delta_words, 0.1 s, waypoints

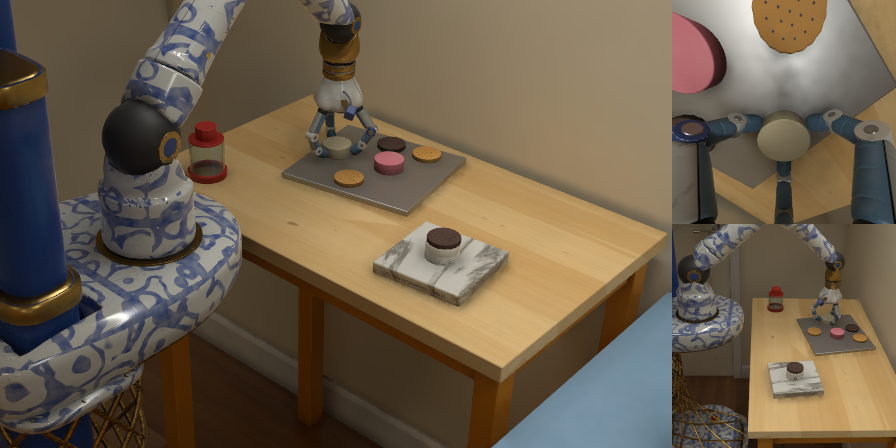R 22 961 1872, 0 100 0, -96 0 28, 53, tips 0 -34 138, 30 17 138, -30 17 139. Base. Camera 983, 1 52 86, 100 -2 0

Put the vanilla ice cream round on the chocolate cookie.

R down 1 cw 1 close 18t500504498i494497497m506497497 B500500500
